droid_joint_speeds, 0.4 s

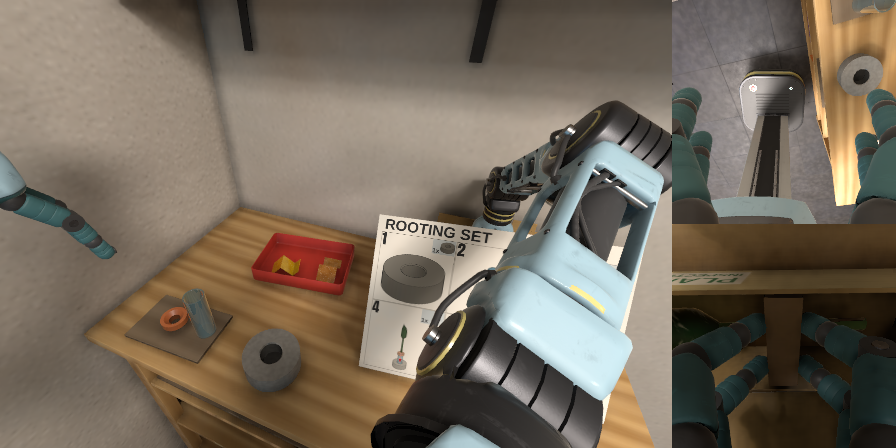R joints 20 118 -83 70 -33 53 103, 134 -739 65, 0 -1 -100, 98 21 0, 19, tips 19 -18 130, 19 17 131, -19 17 131, -19 -18 131. L joints 130 -12 -109 43 -44 101 -37, 469 -75 371, 0 0 -100, 0 -100 0, 112, tips 19 66 131, 19 -66 131, -19 -66 131, -19 66 131. Torso joints 644. Base. Head -55 35. Camera 103 -76 581, 47 -67 -58, -82 -57 0

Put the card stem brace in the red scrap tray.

[0.00, 0.05, 0.02, 0.03, 0.00, 0.02, 0.00, 0.96, 0.000, 0.000, 0.000, 0.000, 0.000, 0.000, 0.000, 0.000, 0.000, 0.000, 0.000, 0.000, 0.00, 0.00, 0.00, 0.00, 0.00, 0.00, 0.00, 0.00, 0.000, 0.000, 0.000, 0.000, 0.000, 0.000, 0.000, 0.000, 0.000, 0.000, 0.000, 0.000, 0.000, 0.000, 0.000, 0.000, 0.00, 0.00]
